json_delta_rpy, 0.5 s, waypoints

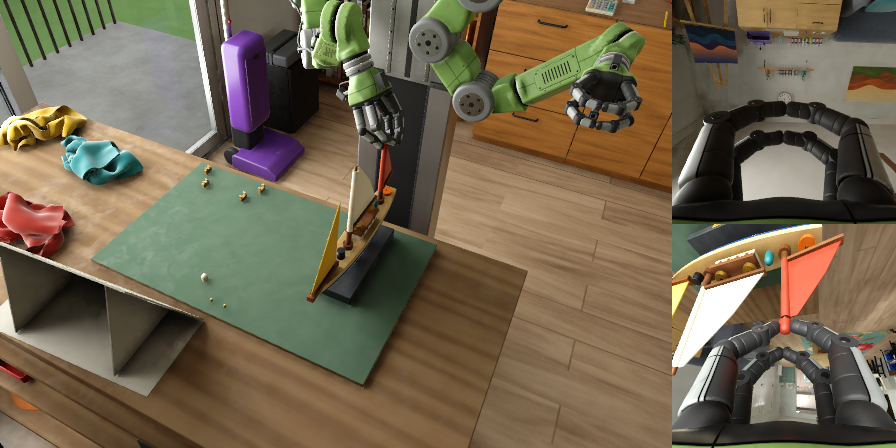R 352 118 285, 20 56 -80, -96 26 -6, 8, tips 17 -10 146, 18 14 145, -18 4 146, -18 -7 146. L 341 482 440, 100 1 -8, -1 100 0, 0, tips 18 8 130, 18 -5 130, -18 -7 130, -18 6 130. Base. Camera 1239 441 935, -65 -32 -69, -46 89 1

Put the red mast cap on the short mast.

{"right": {"position": {"x": 0.2, "y": -0.2, "z": -5.9}, "grip": 0.00, "thumb": {"thumb_x": 1.4, "thumb_y": 26.8, "thumb_z": -15.5}, "index": {"index_x": 2.0, "index_y": -36.2, "index_z": -23.4}, "middle": {"middle_x": 0.0, "middle_y": -37.2, "middle_z": -28.2}, "ring": {"ring_x": 0.0, "ring_y": 36.6, "ring_z": -26.4}}, "left": {"position": {"x": 0.0, "y": 0.0, "z": -0.1}, "thumb": {"thumb_x": 0.8, "thumb_y": -1.5, "thumb_z": -0.2}, "index": {"index_x": 0.0, "index_y": 2.1, "index_z": -1.1}, "middle": {"middle_x": 0.0, "middle_y": 2.6, "middle_z": -1.2}, "ring": {"ring_x": 0.0, "ring_y": -2.3, "ring_z": -0.9}}}
